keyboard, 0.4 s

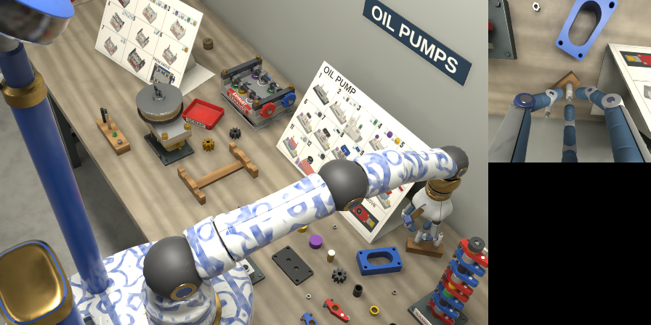R 450 1152 809, -1 100 0, -14 0 99, 24, tips 0 -20 147, 17 10 147, -18 10 146. Base. Camera 1236, 0 74 67, 100 -1 0

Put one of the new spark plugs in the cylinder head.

> f10 x1
